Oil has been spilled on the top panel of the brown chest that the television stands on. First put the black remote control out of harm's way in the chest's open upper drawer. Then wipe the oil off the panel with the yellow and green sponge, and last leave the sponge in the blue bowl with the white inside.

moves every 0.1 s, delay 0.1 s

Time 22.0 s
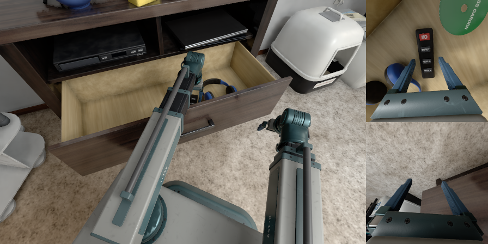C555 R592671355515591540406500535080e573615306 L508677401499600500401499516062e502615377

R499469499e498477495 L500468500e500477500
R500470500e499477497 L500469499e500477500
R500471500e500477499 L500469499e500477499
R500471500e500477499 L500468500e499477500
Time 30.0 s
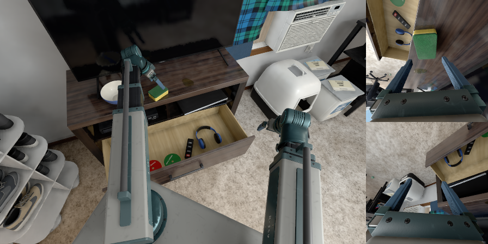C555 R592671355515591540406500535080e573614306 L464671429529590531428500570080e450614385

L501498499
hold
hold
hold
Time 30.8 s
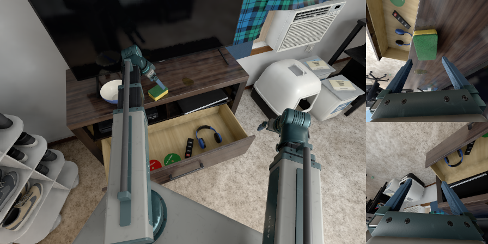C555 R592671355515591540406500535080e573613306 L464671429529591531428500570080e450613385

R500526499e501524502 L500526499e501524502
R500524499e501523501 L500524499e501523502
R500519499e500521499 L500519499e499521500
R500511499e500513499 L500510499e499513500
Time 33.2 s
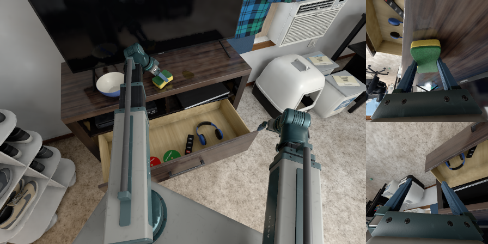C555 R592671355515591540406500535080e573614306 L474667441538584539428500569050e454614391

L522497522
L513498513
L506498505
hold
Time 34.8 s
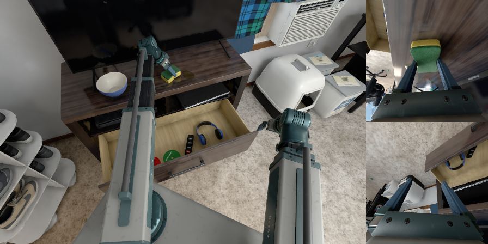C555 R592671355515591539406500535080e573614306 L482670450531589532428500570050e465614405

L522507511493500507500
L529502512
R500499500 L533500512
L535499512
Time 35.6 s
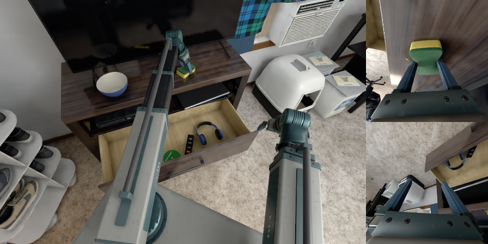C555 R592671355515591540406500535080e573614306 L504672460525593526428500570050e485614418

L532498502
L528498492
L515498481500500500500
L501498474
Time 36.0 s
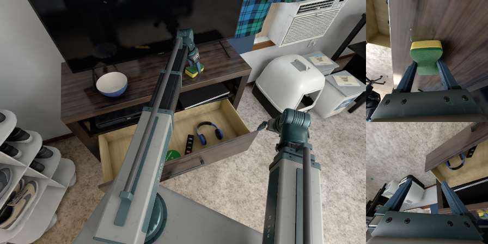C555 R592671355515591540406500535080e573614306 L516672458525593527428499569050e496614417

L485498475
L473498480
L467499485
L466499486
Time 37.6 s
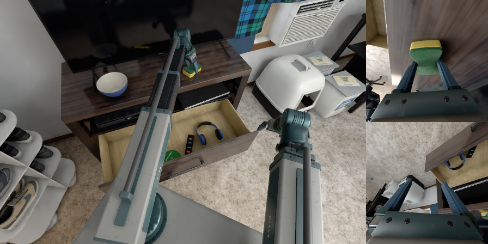C555 R592671355515591539406500535080e573614306 L512672461525593526428499569050e493614419

R499499500 L504498479
L486498478
L473499481
R500499499 L467499484
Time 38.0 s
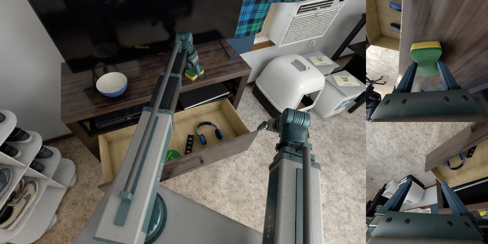C555 R592671355515591540406500535080e573614306 L511672453525593527428499569050e492614411

L466499485
R500499499 L466499486
L468499487
L471499489500500500500
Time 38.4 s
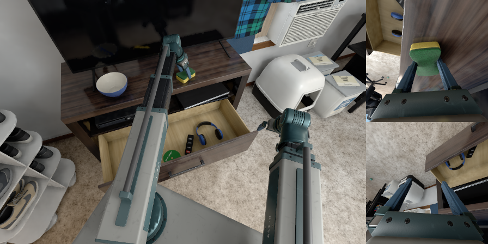C555 R592671355515591539406500535080e573614306 L499672449526593527428500569050e483614407

L479499491
L487499494
L493499496
hold
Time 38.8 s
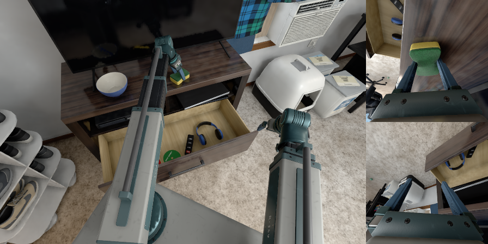C555 R592671355515591539406500535080e573614306 L493672446526593527428500570050e476614404

hold
hold
R499497499 L498497499
R499491499e500493500 L498491499e499493500
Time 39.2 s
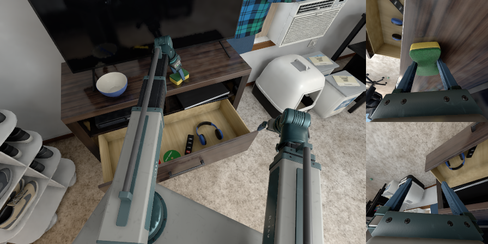C555 R592671355515591539406500535080e573614306 L492672446526593527428500570050e476614404

R500483499e500484500 L498483499e499484500
R500475499e500479498 L499475498e498479498
R500470499e499477496 L500469498e497477497
R500469499e499477496 L500469499e497477497
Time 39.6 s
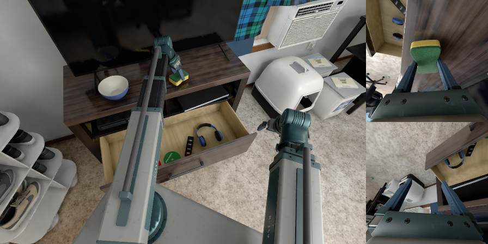C555 R592671355515590540406500535080e573615306 L492672445526593527428500570050e475615404

R500470499e499477498 L499470499e498477498
R500471499e500477499 L500470499e499477499
R500472499e500477500 L500471499e500477500
R500477499e501477503 L500476499e502477502
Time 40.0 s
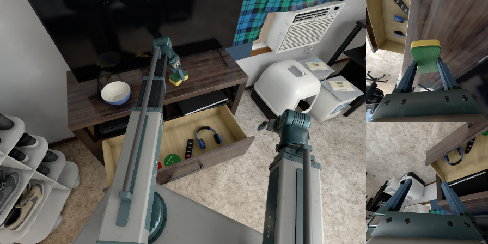C555 R592670355516590541406500535080e573615305 L492672445527592528428500570050e475615403

R500485499e501484504 L500484499e502484503
hold
hold
hold
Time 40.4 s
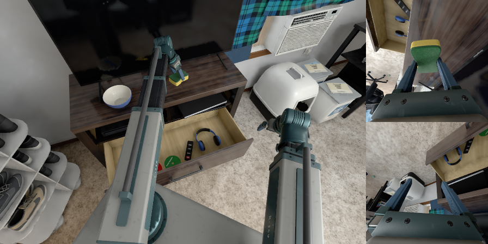C555 R592671355515591539406500535080e573614306 L492672446525593527428500570050e475614404

hold
L498498498
L487498495500498500500
L474498492500495500500
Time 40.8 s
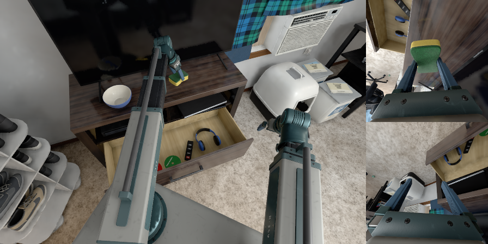C555 R592671355515591539406500535080e573614306 L491672445525593527428500569050e475614404

L461498488500492500500
L452498486501491500500
L448498485501490500500
L448498485501490500500
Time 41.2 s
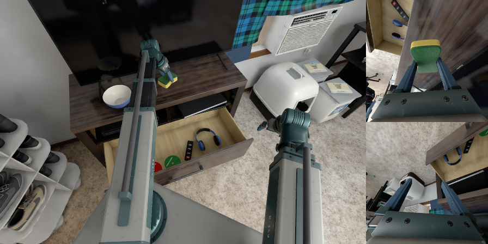C555 R592671355515591540406500535080e573614306 L471672440522593530419500559050e460614396

L448498485501490500500
L448498485501490500500
L448498485501490500500
L449498485501490500500
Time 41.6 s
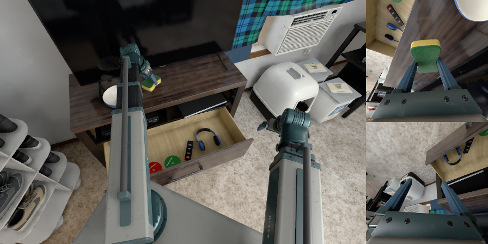C555 R592671355515591540406500535080e573614306 L452672434518592534413500549050e448614390

L449498485501490500500
L448498485501490500500
L448498485501490500500
L449497485502490500500
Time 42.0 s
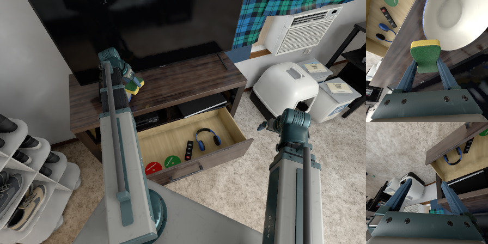C555 R592671355515591540406500535080e573614306 L431671428514592537407500536050e433614382

L452497486502491500500
L458497487501492500500
L470498491501494500500
L483498494
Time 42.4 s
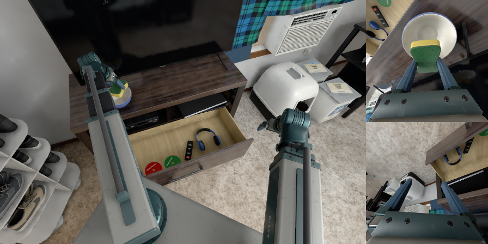C555 R592671355515591540406500535080e573614306 L412671423510591541403500524050e418614376

L492498497500499500500
L498499498500499500500
hold
hold
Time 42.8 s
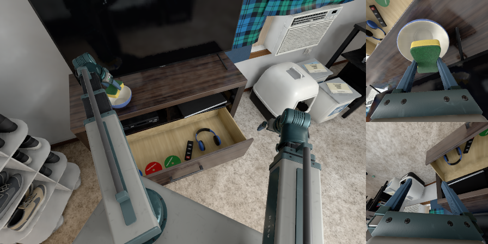C555 R592671355515591540406500535080e573614306 L408671422509591541402500521050e415614374

hold
R500504499e500505500 L501503499e500505500
R500512499e500514500 L501512499e499514500
R500521499e501520501 L500521500e499520502
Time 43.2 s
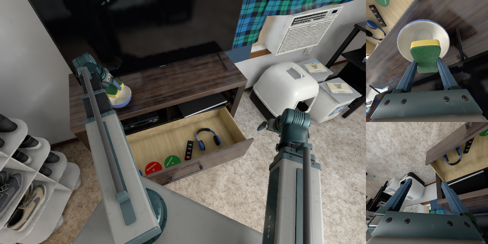C555 R592671355515591540406500535080e573613306 L409671422509591541402500521050e415613374

R500526499e501523502 L500525500e499523503
R501527499e502523503 L500526499e500523503
R501525499e501523501 L501524499e500523501
R500519499e499521498 L500518499e499521498
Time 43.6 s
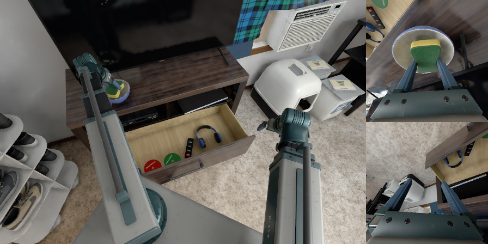C555 R592671355515591539406500535080e573613306 L409671422509591541402500521050e415613374

R500510499e499512498 L500509499e499512498
hold
hold
hold
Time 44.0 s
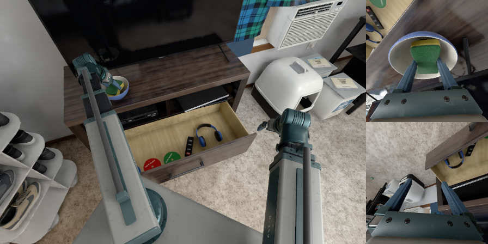C555 R592671355515591540406500535080e573614306 L409671422509591542402500521050e415614374

hold
L500499499500500500523
hold
hold
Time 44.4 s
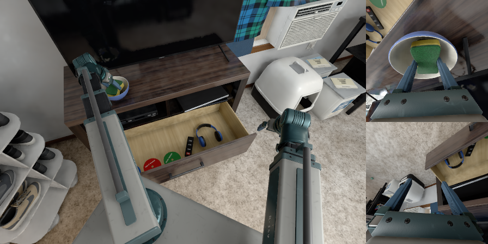C555 R592671355515591539406500535080e573614306 L409671422509591541402500521050e415614374

hold
hold
hold
hold
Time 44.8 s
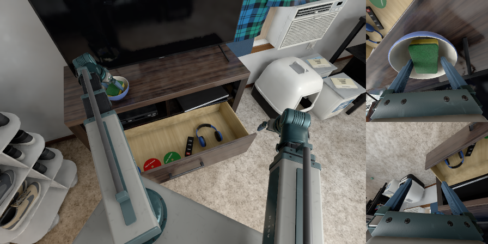C555 R592671355515591539406500535080e573614306 L408671422509591541402500521073e415614374

hold
hold
hold
hold
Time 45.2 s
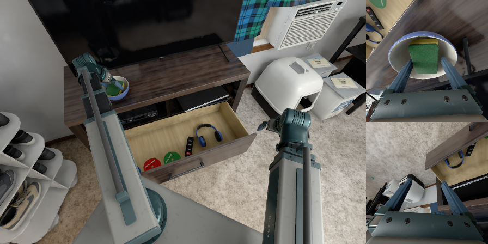C555 R592671355515591539406500535080e573614306 L408671422509591541402500521073e415614374

hold
L501498500
hold
hold
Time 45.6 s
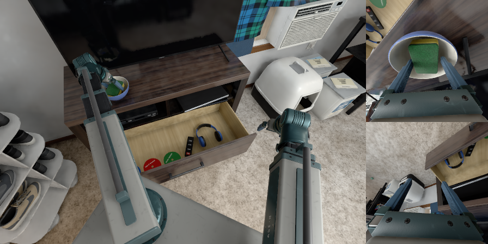C555 R592671355515591539406500535080e573614306 L409671422509591542402500521073e415614374

hold
R500497500 L501497499
R500491500e500492500 L501491499e500492500
R500482499e500484499 L500482499e500484500
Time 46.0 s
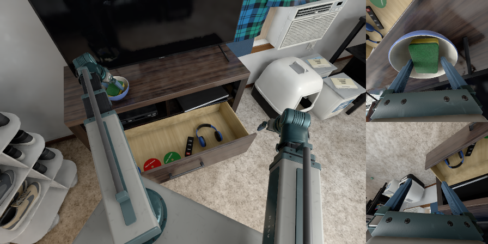C555 R592671355515591540406500535080e573614306 L409671422509591541402500521073e415614374

R500474498e500478498 L500474499e499478498
R500471499e499476497 L500471499e499476497
R501472499e500477498 L501471499e499477498
R501476499e501477501 L500475499e500477501
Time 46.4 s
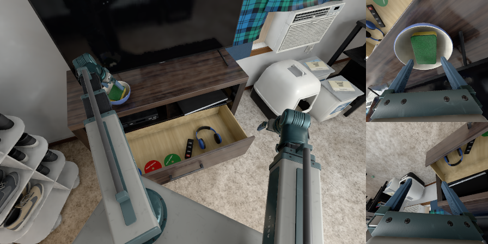C555 R592670355515590540406500535080e573614305 L409670422509590542402500521073e415614374

R500484499e501483502 L500483499e500483502
hold
hold
hold
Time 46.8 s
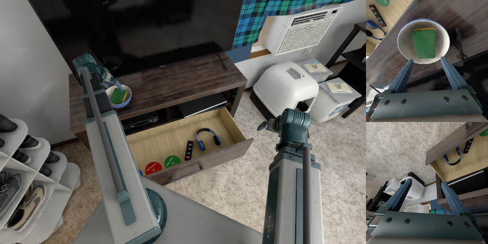C555 R592671355515591539406500535080e573614306 L409671422509591541402500521073e415614374

R501499499
hold
L503498493500500500507
L507498481
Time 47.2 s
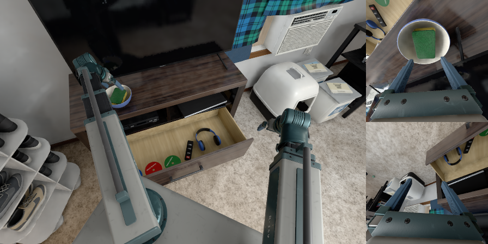C555 R592671355515591540406500535080e573614306 L409671422509591542402500521073e415614374

L513498467
L517498456
L520498450
L520498447
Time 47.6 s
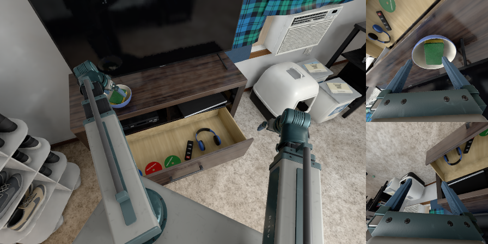C555 R592671355515591540406500535080e573614306 L414671408509590542402500521080e420614362

L520499449
L518499453
L515499463
L510499475
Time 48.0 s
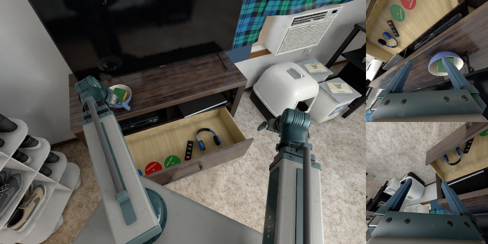C555 R592671355515591540406500535080e573614306 L422671388509590542402500521080e429614342

L505499487
hold
hold
hold
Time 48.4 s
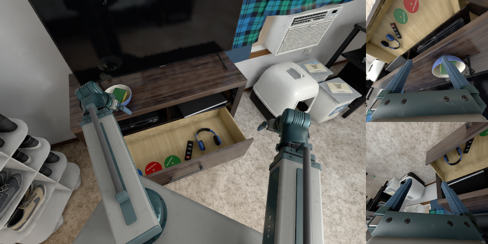C555 R592671355515591540406500535080e573614306 L424671383509590542402500521080e432614335

L500499499
hold
hold
hold
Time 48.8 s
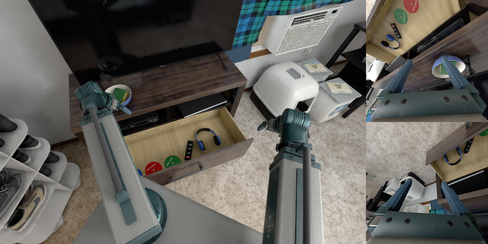C555 R592671355515591540406500535080e573614306 L424671383509591541402500521080e432614335

hold
hold
hold
hold
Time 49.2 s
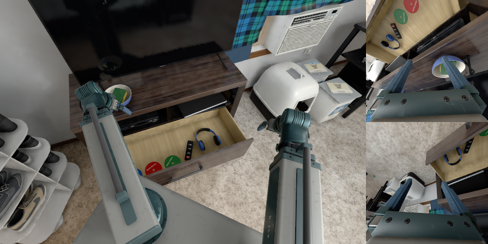C555 R592671355515591540406500535080e573614306 L424671383509591541402500521080e432614335

hold
hold
hold
hold
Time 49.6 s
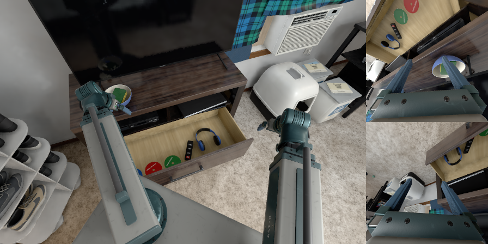C555 R592671355515591540406500535080e573614306 L424671383509591541402500521080e432614335

hold
hold
hold
hold
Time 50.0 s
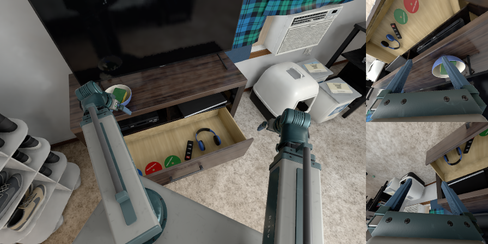C555 R592671355515591540406500535080e573614306 L424671383509591541402500521080e432614335

done
